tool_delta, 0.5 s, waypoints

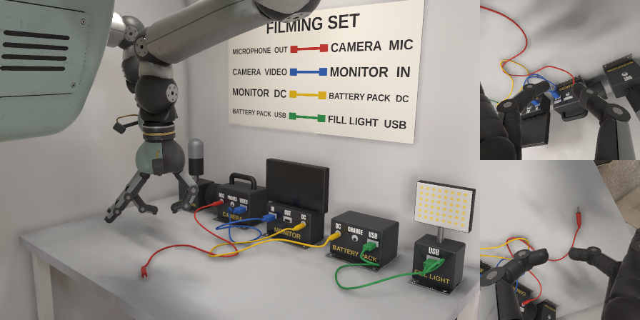R -148 270 826, 1 100 5, -98 2 -20, 24, tips 0 -24 129, 23 99 132, 0 18 130, -23 98 133. L -173 218 1050, 25 97 6, -21 -1 98, 30, tips 0 26 145, 23 -103 129, 0 -22 147, -23 -101 131. Base. Camera 395, 0 20 98, 100 0 0

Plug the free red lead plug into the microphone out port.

R509541528498504489501t500501501i500503497m500502501r500503497 L500500500500500500499t500498500i500501501m500499500r500498498 B500500500
